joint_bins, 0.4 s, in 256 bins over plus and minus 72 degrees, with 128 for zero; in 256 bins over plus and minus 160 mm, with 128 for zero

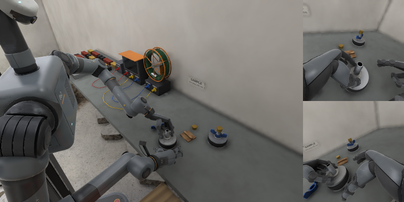R joints -18 18 -31 113 1 -25 74, 485 -59 911, 29 78 -55, 94 -35 0, 96, tips 17 -13 121, 29 106 123, 6 107 124, -13 40 66. L joints 38 57 -82 105 -4 -22 136, 519 38 905, -2 -71 -71, -98 -11 13, 23, tips 17 -18 124, 26 -72 125, 6 -44 69, -13 -41 61. Torso joints 769. Base. Camera 286 -588 1595, 21 80 -57, 96 -29 -6

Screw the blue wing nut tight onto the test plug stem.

128 128 128 128 128 128 128 255 128 128 128 128 128 128 128 128 128 128 128 128 147 151 114 140 141 141 121 105 128 136 128 129 118 128 128 128 131 128 128 131 128 128 128 128
